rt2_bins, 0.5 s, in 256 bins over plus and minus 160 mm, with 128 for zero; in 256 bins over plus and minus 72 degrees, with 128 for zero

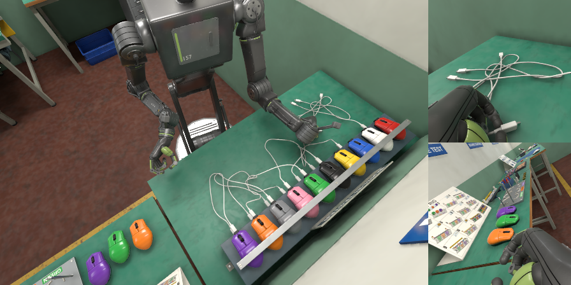R 408 -260 105, 92 16 -35, 17 -99 -1, 10, tips 17 29 107, 18 65 108, 6 43 74, -10 40 66, -22 39 59. L 426 424 3, 18 46 -87, 92 -39 -1, 0, tips 18 -35 106, 19 -53 108, 6 -44 63, -10 -42 56, -22 -41 51. Base. Camera 754 -159 855, -47 13 -87, 36 93 -5

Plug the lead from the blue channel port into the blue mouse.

0 128 128 128 128 128 128 228 128 128 128 128 128 128 128 128 128 128 128 128 128 128 128 128 126 143 128 128 128 255 127 134 131 127 123 132 128 128 128 128 127 128 128 127 127 128 128 128
